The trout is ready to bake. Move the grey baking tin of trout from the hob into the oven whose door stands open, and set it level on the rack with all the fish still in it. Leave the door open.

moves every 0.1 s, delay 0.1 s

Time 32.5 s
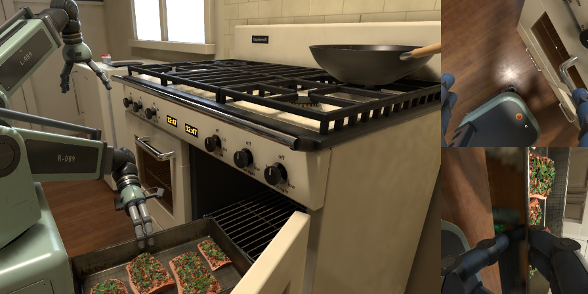C521 R449620397539553425525415453002t500485644i512505646m488505646e421577421 L380548512505598517600495500126t500575645i512426647m488426647e371500481

R510497515496494498500
R516497522496491498500
R523498532497488498500
R529499539497484498500
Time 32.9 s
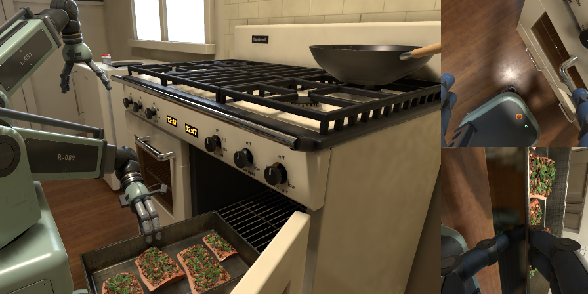C521 R454620403545553428529415455002t500485644i512505646m488505646e421577424 L380548512505598517600495500126t500575645i512426647m488426647e371500481

R532500542497481497500
R533502542496479497500
R532503539496478497500 L500499500
R531504536497478498500
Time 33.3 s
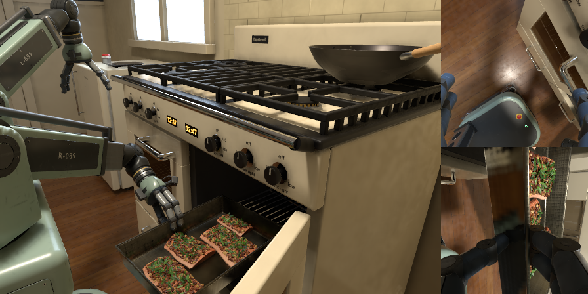C521 R466621418560553440538415463002t500485644i512505646m488505646e424579431 L380548512505598517600495500126t500575645i512426647m488426647e371500481

R530504532498478498500
R529504528498478498500
R528504524498478497500
R526504519498478497500
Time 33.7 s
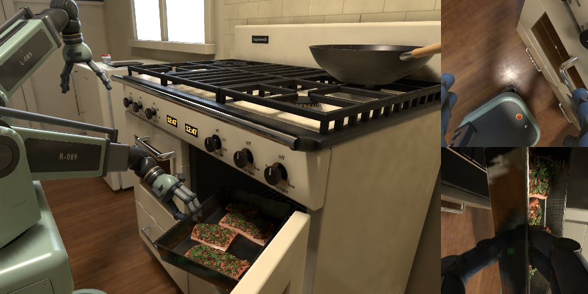C521 R477624430573554458547416475002t500485644i512504646m488505646e426580434 L380548512505598517600495500126t500575645i512426647m488426647e371500481

R523503514498480497500
R520502510498481497500
R517501506498484497500
R515500503499486497500
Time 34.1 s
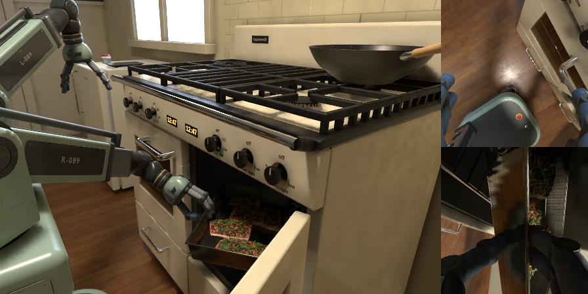C521 R485626435580554475552416486002t500485644i512504646m488505646e429582429 L380548512505598517600495500126t500575645i512426647m488426647e371500481

R513500501499488497500
R512499500499489497500
R511499500499489497500
R510500499499489496500
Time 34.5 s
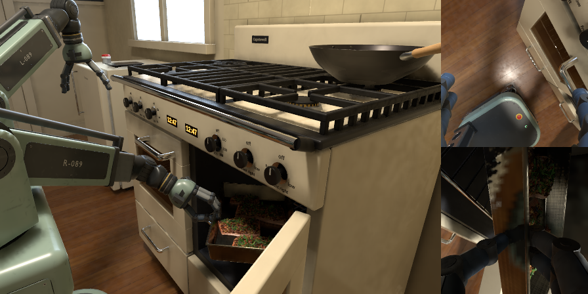C521 R491627436583555489555416496002t500485644i512504646m488505646e432582423 L380548512505598517600495500126t500575645i512426647m488426647e371500481

R510500497500490496500
R509500496500490496500
R510498496500490497500
R509498496500490497500
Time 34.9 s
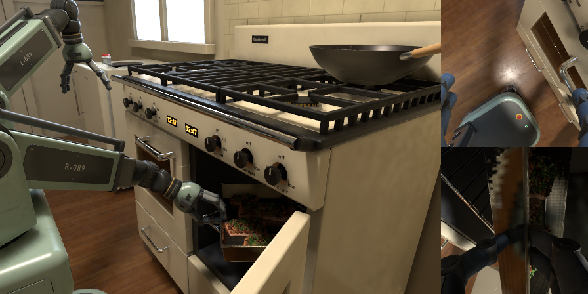C521 R495628436584555500555416504002t500485644i512504646m488504646e435582416 L380548512505598517600495500126t500575645i512426647m488426647e371500481

R510499496500490496500
R510500495500489496500
R511500495500489496500
R512500496500489497500
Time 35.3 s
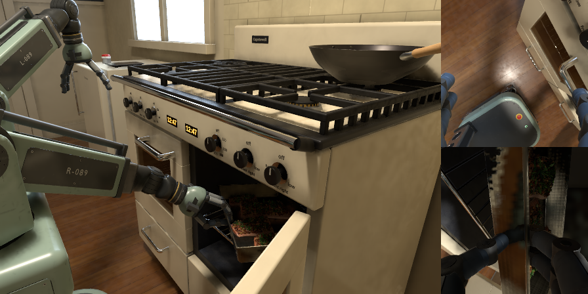C521 R499629435583555512554417511002t500485644i512504646m488504646e438583410 L380548512505598517600495500126t500575645i512426647m488426647e371500481

R514501496500489496500
R517503497500488496500
R521505499501487496500
R524506501501487497500
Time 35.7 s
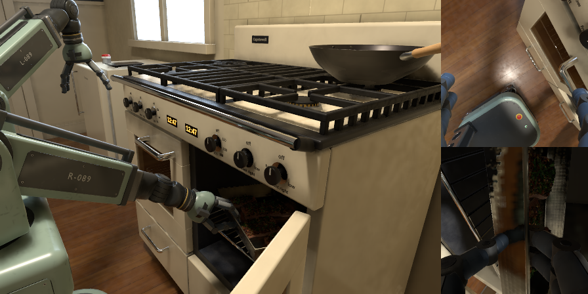C521 R504630434581555522552417519002t500485644i512504646m488504646e442584403 L380548512505598517600495500126t500575645i512426647m488426647e371500481

R526507504501488497500
R528508507501489497500
R527509509501491497500
R525510509501493497500
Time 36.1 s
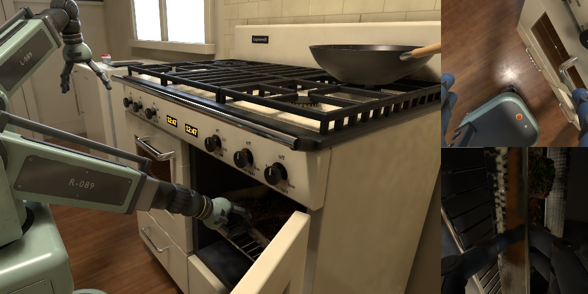C521 R514635436575555535548417527002t500485644i512504646m488504646e452587399 L380548512505598517600495500126t500575645i512426647m488426647e371500481

R518512508
R511513505502498496500
R506511504
R503507502
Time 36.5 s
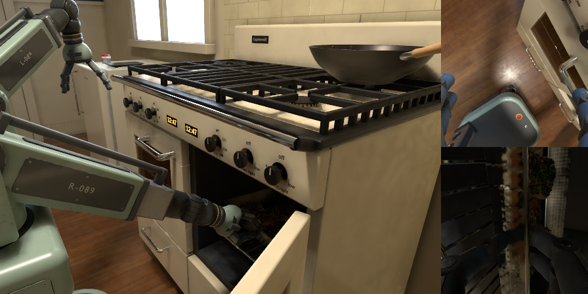C521 R520642438573555539547417530002t500485644i512504646m488504646e460593400 L380548512505598517600495500126t500575645i512426647m488426647e371500481

R501504501503500497500
R500502501503500497500
R500501501
R500501501
